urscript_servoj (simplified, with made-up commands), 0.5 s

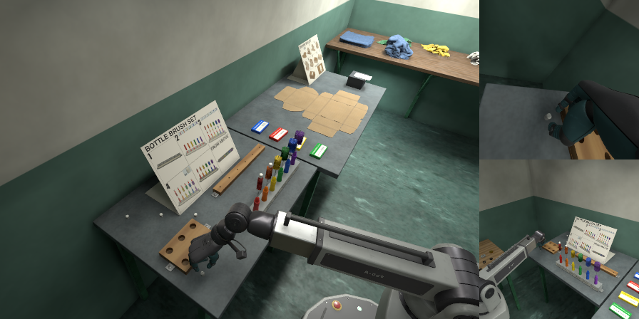R joints -18 91 92 23 -62 -40, 647 278 38, 0 0 -100, 60 80 0, 8, tips 15 28 122, 15 67 123, 6 36 87, -8 32 78, -18 32 70. Torso joints 503. Base. Camera 353 583 874, 39 -64 -66, -82 -57 6
servoj([-0.3184, 1.5968, 0.092, 0.3998, -1.0770, -0.7003])
rq_move(232)
set_thumb([0.015, 0.028, 0.122])
set_index([0.015, 0.067, 0.123])
set_middle([0.006, 0.036, 0.087])
set_ring([-0.008, 0.032, 0.078])
set_little([-0.018, 0.032, 0.070])
set_torso([0.503])
set_base([0.000, 0.000, 0.0000])

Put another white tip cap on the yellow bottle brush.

servoj([-0.3295, 1.5597, 0.088, 0.4021, -1.0388, -0.7052])
rq_move(231)
set_thumb([0.015, 0.029, 0.122])
set_ring([-0.008, 0.031, 0.078])
set_base([0.000, 0.000, 0.0001])
